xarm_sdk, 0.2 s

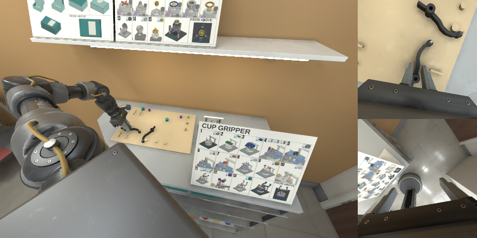R 528 -288 376, 0 0 -100, 0 -100 0, 110. L 294 663 27, 21 -26 -94, -76 -65 0, 20. Base. Head 44 44. Camera 110 57 638, 52 49 -70, 69 -73 0
right.set_servo_cartesian([528.4, -288.1, 375.8, 180.0, 0.1, 0.0])
right.set_gripper_position(850)
left.set_servo_cartesian([294.5, 662.9, 26.8, 179.8, -19.5, -49.7])
left.set_gripper_position(158)
base.move(0.0, 0.0, 0.0)
head.move(43.5, 44.1)

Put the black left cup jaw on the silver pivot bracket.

right.set_servo_cartesian([528.1, -288.4, 375.9, 180.0, 0.0, 0.0])
left.set_servo_cartesian([294.1, 662.1, 23.7, 180.0, -19.5, -49.7])
